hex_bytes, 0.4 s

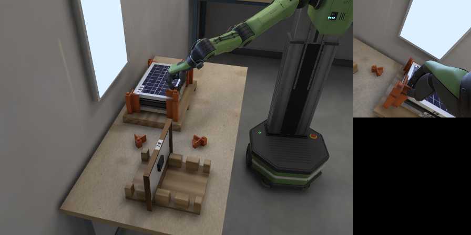R -9 777 1135, -9 99 -8, -96 -6 26, 2, tips 15 39 124, 23 55 125, 6 56 125, -10 43 56. Base. Camera 972, 0 64 77, 100 0 0

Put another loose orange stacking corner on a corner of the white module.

7FD7EF88D800800800FF2800800800800800800800800800800800800800800800
